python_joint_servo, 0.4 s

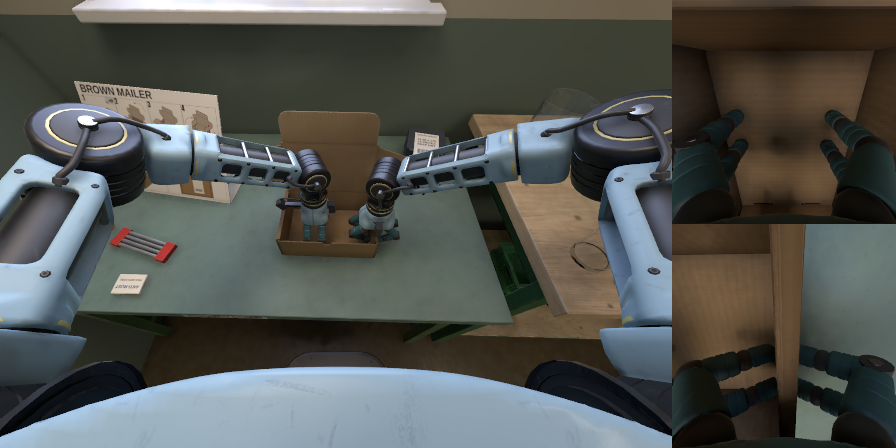R joints 98 23 -127 96 -85 55 -19, 444 -98 14, -1 1 -100, -4 -100 -1, 10, tips 19 -14 108, 19 12 106, -19 12 106, -19 -12 106. L joints 93 15 -121 86 -84 60 65, 465 48 16, 0 0 -100, 100 -5 0, 84, tips 19 50 131, 19 -50 131, -19 -50 131, -19 50 131. Torso joints 697. Base. Head 0 57. Camera 118 -2 584, 54 0 -84, 0 -100 0
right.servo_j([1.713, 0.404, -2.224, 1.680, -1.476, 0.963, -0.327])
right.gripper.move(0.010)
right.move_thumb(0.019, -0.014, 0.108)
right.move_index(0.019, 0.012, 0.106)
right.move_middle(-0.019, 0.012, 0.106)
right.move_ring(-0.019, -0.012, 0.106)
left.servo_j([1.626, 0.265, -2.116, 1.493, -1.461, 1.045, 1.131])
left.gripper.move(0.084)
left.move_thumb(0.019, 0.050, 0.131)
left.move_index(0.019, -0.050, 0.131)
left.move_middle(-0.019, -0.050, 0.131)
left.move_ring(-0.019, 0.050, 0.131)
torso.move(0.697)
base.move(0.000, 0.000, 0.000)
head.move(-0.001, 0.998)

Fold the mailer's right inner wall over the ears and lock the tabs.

right.servo_j([1.678, 0.391, -2.238, 1.651, -1.495, 0.941, -0.333])
right.gripper.move(0.009)
right.move_thumb(0.019, -0.015, 0.109)
right.move_index(0.019, 0.010, 0.107)
right.move_middle(-0.019, 0.010, 0.107)
right.move_ring(-0.019, -0.009, 0.107)
left.servo_j([1.603, 0.256, -2.123, 1.471, -1.461, 1.035, 1.119])
left.gripper.move(0.085)
left.move_thumb(0.019, 0.049, 0.131)
left.move_index(0.019, -0.052, 0.131)
left.move_middle(-0.019, -0.049, 0.131)
left.move_ring(-0.019, 0.050, 0.132)
torso.move(0.695)
head.move(0.000, 0.998)
